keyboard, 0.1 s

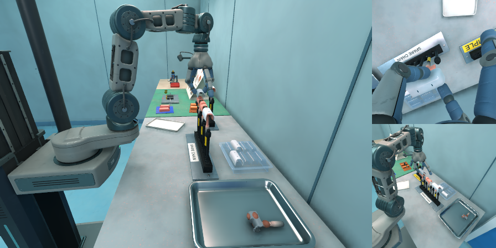R 62 174 787, 0 100 0, 93 0 36, 26, tips 0 -22 157, 108 0 150, 0 23 158, -108 0 150. Base. Camera 435, 0 40 92, 100 0 0

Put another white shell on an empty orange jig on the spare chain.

> f1 q1 x15
